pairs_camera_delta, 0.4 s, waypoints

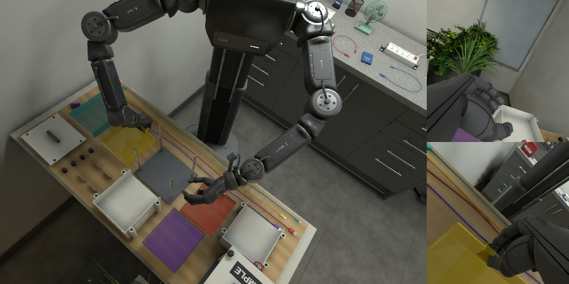R -307 -63 1114, -14 54 83, 61 -61 51, 4, tips 12 31 104, 19 47 105, 5 47 104, -9 36 47, -18 35 43. L -75 139 783, -91 -10 41, 32 -79 52, 28, tips 13 -19 104, 20 -59 105, 5 -60 105, -9 -34 55, -18 -33 50. Base. Camera 1010, 14 -50 -85

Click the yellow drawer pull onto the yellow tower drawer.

R: position x=-2 y=+7 z=+12 rotation rx=+0.0 ry=-0.1 rz=+0.0 grip=-4 thumb thumb_x=+5 thumb_y=+33 thumb_z=-19 index index_x=-2 index_y=-17 index_z=-8 middle middle_x=-1 middle_y=-16 middle_z=-9 ring ring_x=+0 ring_y=+0 ring_z=+0 little little_x=+0 little_y=+0 little_z=+0 | L: position x=+0 y=+0 z=+0 grip=+1 thumb thumb_x=+0 thumb_y=+0 thumb_z=+0 index index_x=+0 index_y=-1 index_z=+1 middle middle_x=+0 middle_y=-1 middle_z=+0 ring ring_x=+0 ring_y=+0 ring_z=+0 little little_x=+1 little_y=+0 little_z=-1 | base forward=+0 left=+0 turn_left=+0.0
